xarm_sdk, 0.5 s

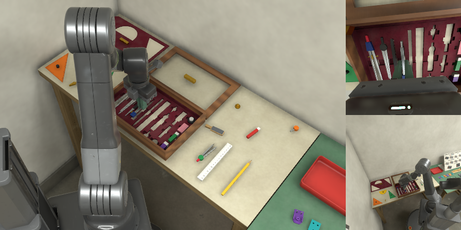R 235 377 37, 3 2 -100, 57 -82 0, 7. Base. Camera 109 -518 1148, 16 59 -79, 97 -25 0
arm.set_servo_cartesian([235.0, 376.6, 37.0, 179.8, -1.8, 35.0])
arm.set_gripper_position(52)
base.move(0.0, 0.0, 0.0)

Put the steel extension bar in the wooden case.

arm.set_servo_cartesian([236.4, 376.0, 32.9, 179.8, -1.8, 35.0])
arm.set_gripper_position(0)
base.move(-0.2, 0.1, 0.0)
